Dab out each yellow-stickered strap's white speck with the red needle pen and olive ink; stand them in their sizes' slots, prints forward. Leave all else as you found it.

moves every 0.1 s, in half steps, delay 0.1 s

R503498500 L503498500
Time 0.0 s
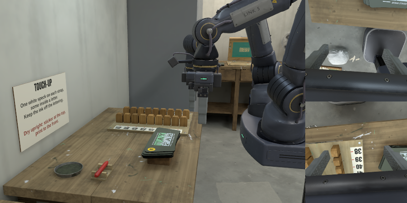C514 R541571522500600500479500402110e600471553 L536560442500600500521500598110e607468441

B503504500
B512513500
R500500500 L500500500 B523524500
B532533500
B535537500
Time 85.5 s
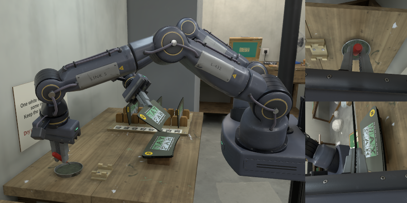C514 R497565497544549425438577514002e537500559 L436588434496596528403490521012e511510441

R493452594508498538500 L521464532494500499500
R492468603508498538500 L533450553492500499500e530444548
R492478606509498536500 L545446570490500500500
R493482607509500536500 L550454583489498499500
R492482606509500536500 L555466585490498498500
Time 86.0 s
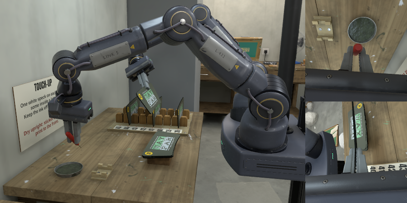C514 R495555524524567430416550519002e552486569 L444578448496598521403491521012e518497450

R490480607509498536500 L556472589490500498500
R488480608509498536500 L556472589489500496500
R491482609509500536500 L556472589489500496500
R492488606509500536500 L557472591490500498500
R491508593507500530500 L556472589489500499500
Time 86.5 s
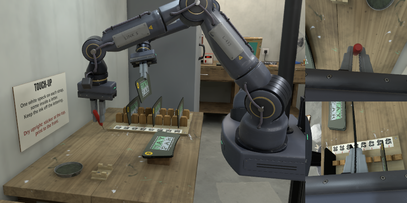C514 R492551553499577436404517521002e565480579 L459570472498599512402496521012e532484465

R491532577505500525500 L554472587489500499500
R495556554504500515500 L552474584490500498500e543488552
R500570531504500507500 L551476580490500498500
R501562514 L540480561493500498500
R501546507501500502500 L528486540496500498500
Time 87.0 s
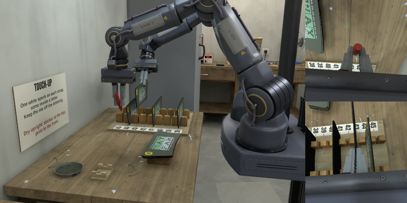C514 R490563569487578439402500521002e566482586 L473564495499600502402499522012e545479478

R501524502 L514492517
L505496503
L502498499
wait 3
R500498497 L500500497
R501498494
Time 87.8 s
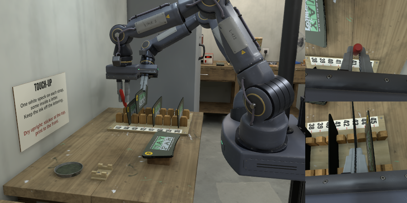C514 R490568570487578439402500521002e564484587 L475562498500600501402500521012e547478481

L502500496
hold
hold
L502498499
R502506499 L508502491
R502518499 L521508472503500500500
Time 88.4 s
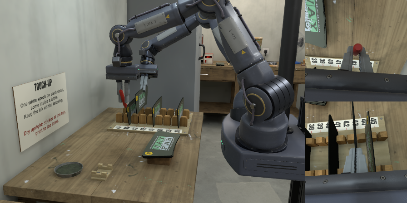C514 R490568570487578439402500521002e564484587 L475562498500600501402500521012e547478480

R503532497 L534514451506500501500
R503540497 L546520433510500500500
R503540500 L556524423510502500500
R503534500 L557524419510502500500
R502524499 L557524419509502498500
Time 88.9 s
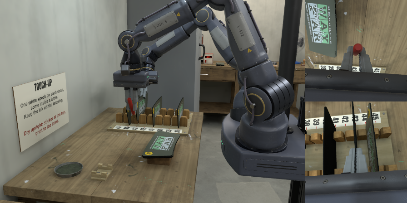C514 R490578570487578439402500521002e561488589 L486568482500600508403498522012e555470465

R502518499 L559526417509502498500
R502510499 L559526417510502500500
R502504499 L557524419510502500500
L552524428509502498500
L541524443
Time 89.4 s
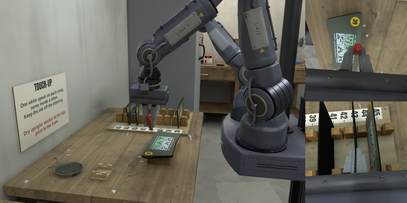C514 R490581570487578439402500521002e560489589 L500574462501599516403497524012e561467449

L531524456502500499500
L524522467
L516516479
L508506491500500500500
L502500499
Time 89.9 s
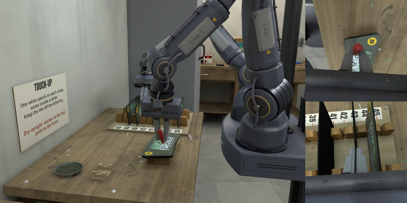C514 R490581570487578439402500521002e559489589 L508581451502598519403497524012e562467442

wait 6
R502498499500500500500 L503498500
hold
hold
hold
R503500500500500500514 L502502506
R503502500498500501500 L505504512
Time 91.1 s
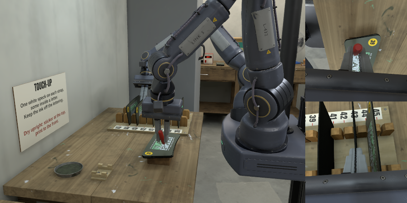C514 R490581570487578439402500521002e560489589 L508581451502598519403497524012e562467442

L505506509
L504504502
L502504499
L502504499
L502500499
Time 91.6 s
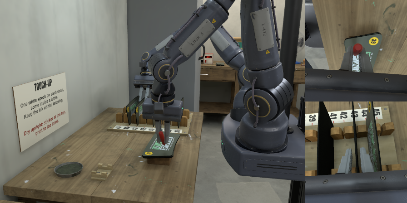C514 R490581570486578439402500521016e559489589 L508582453502598519403497524012e561468443

L502496499
L500498500
L500502500
L500500500
R502498499 L502496499
